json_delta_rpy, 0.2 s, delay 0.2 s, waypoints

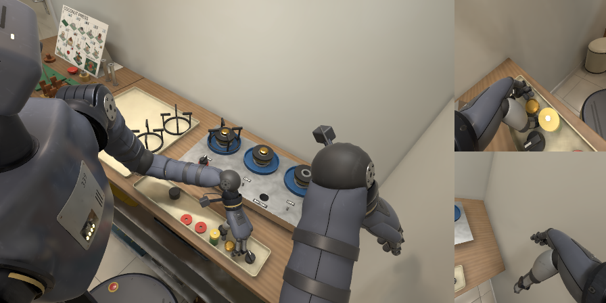R 608 -59 432, 0 0 -100, 100 0 0, 96, tips 15 -12 123, 21 106 124, 4 106 125, -13 107 122, -28 104 102. L 431 115 29, -17 -11 -98, -54 84 0, 45, tips 15 -17 124, 24 -77 126, 7 -77 125, -10 -40 66, -21 -39 60. Base. Camera 323 -285 871, 10 70 -71, 99 -6 9

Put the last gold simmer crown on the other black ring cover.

{"right": {"position": {"x": 0.4, "y": 0.4, "z": 0.7}}, "left": {"position": {"x": 0.1, "y": 0.1, "z": 0.5}, "grip": 0.37, "thumb": {"thumb_x": 0.0, "thumb_y": -5.0, "thumb_z": 0.0}, "index": {"index_x": 0.0, "index_y": 5.0, "index_z": 0.0}, "middle": {"middle_x": 0.0, "middle_y": 5.0, "middle_z": 0.0}, "ring": {"ring_x": 0.0, "ring_y": 0.0, "ring_z": 0.1}, "little": {"little_x": 0.2, "little_y": 0.0, "little_z": 0.0}}, "base": {"forward": 0.0, "left": 0.1, "turn_left": 0.0}}
